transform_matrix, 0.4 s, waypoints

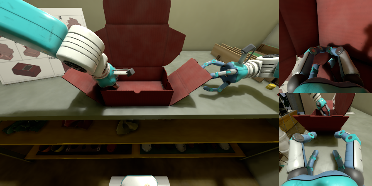R 466 -259 64, -2 98 -22, 71 -14 -69, 64, tips 0 -39 123, 39 0 123, 0 39 123, -39 0 123. L 481 115 30, 59 0 -81, -57 -71 -41, 5, tips 0 9 123, 7 0 122, 0 -9 123, -7 0 123. Base. Head 0 43. Camera 157 0 270, 73 0 -68, 0 -100 0
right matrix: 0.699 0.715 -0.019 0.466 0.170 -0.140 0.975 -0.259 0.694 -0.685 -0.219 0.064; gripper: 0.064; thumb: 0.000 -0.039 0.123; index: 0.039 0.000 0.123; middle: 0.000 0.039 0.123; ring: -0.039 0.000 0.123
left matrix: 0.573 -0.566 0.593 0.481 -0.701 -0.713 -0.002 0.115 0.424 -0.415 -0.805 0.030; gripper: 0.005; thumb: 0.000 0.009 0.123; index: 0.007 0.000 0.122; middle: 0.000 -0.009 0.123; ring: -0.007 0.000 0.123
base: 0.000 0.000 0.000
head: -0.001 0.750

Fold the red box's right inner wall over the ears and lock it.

right matrix: 0.703 0.711 -0.024 0.459 0.181 -0.147 0.972 -0.193 0.688 -0.688 -0.232 0.074; gripper: 0.075; thumb: 0.000 -0.044 0.123; index: 0.043 0.000 0.123; middle: 0.000 0.043 0.123; ring: -0.043 0.000 0.123
left matrix: 0.557 -0.553 0.620 0.482 -0.708 -0.706 0.006 0.117 0.434 -0.442 -0.785 0.014; gripper: 0.000; thumb: 0.000 0.000 0.118; index: -0.007 0.000 0.114; middle: 0.000 0.007 0.113; ring: 0.009 0.000 0.114
base: 0.000 0.000 0.001
